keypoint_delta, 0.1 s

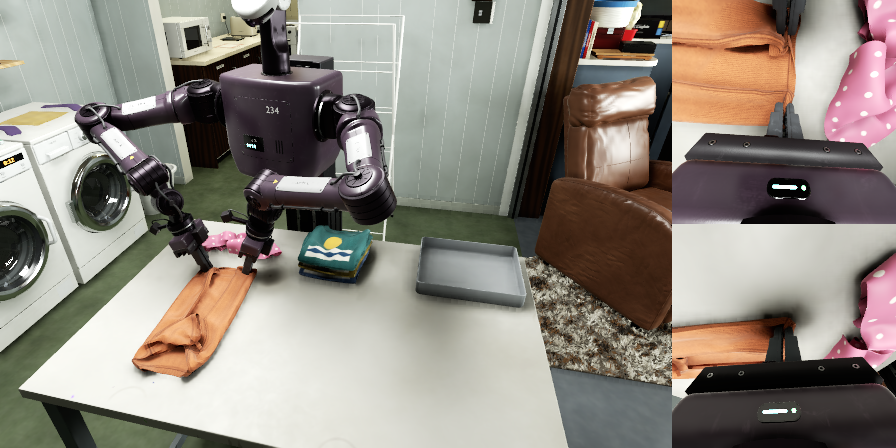R -363 694 962, 34 94 -6, 16 0 99, 3. L -250 694 949, -34 94 6, 16 0 99, 3. Base. Camera 1513, -1 51 86, 100 1 0

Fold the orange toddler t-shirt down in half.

R500493496498501497499501506 L500493497501500504499500495 B500500500
